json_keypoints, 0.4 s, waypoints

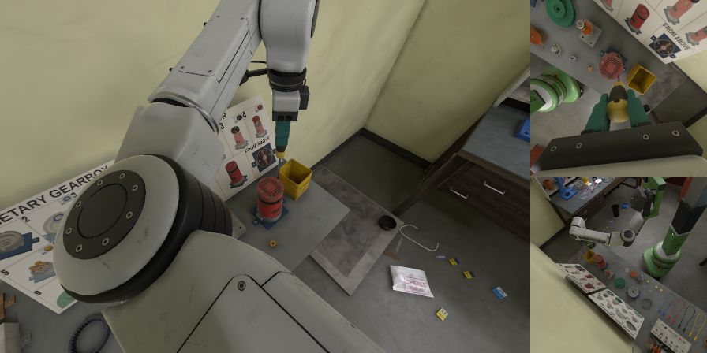R 872 111 351, 0 0 -100, 99 -13 0, 31. Base. Head -6 52. Camera 517 187 651, 61 -6 -79, -10 -99 0
{"arm": {"points": [871.8, 111.1, 470.9, 846.7, 114.1, 350.8, 897.2, 107.4, 350.9]}, "base": [0.0, 0.0, 0.000], "head": [-0.104, 0.908]}

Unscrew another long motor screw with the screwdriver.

{"arm": {"points": [873.6, 109.9, 471.5, 862.7, 127.5, 351.5, 883.7, 91.9, 351.5]}, "base": [0.1, -0.2, 0.000]}
